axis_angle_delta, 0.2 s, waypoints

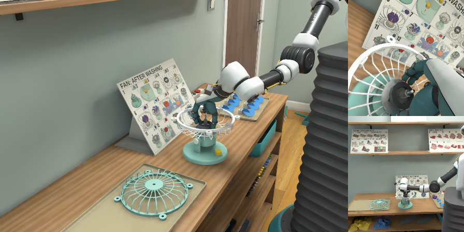R 573 -280 129, 0 0 -100, 11 -99 0, 57, tips 15 11 124, 24 82 125, 6 83 125, -10 40 65, -22 39 57. Base. Camera 1295 485 627, -55 -73 -41, -79 61 -2

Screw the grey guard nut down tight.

position: 0.0 0.0 -0.1; rotation: 0.00 -0.01 1.00 22.2; gripper: 5.7; thumb: 0.0 0.0 0.0; index: 0.0 0.0 0.0; middle: 0.0 0.0 0.0; ring: 0.0 0.0 0.1; little: 0.0 0.0 0.2
base: 0.0 0.0 0.0
